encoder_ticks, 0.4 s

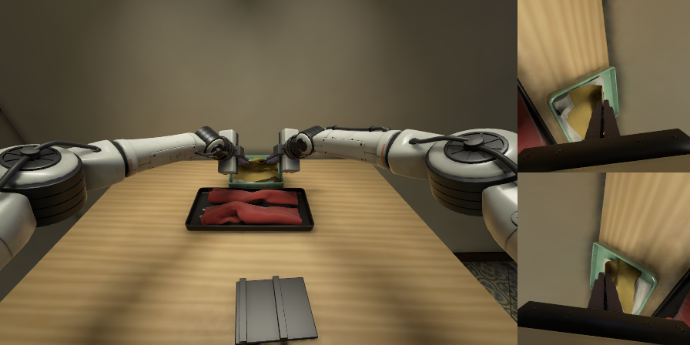R joints 97 7 -125 44 113 -22 -64, 795 -44 71, 69 35 -64, -68 -1 -74, 3. L joints 93 10 -111 48 -95 30 132, 792 52 68, 71 -29 -65, 68 1 74, 3. Torso joints 315. Base. Head 0 34. Camera 158 0 452, 82 0 -57, 0 -100 0
3151,2130,631,2551,3333,1793,1319,3,3102,2167,790,2591,970,2385,3546,3,315,0,0,2048,2048,2440

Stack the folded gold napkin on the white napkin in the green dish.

3118,2117,635,2514,3319,1828,1306,0,3076,2151,787,2552,954,2346,3538,0,315,0,0,2048,2049,2441
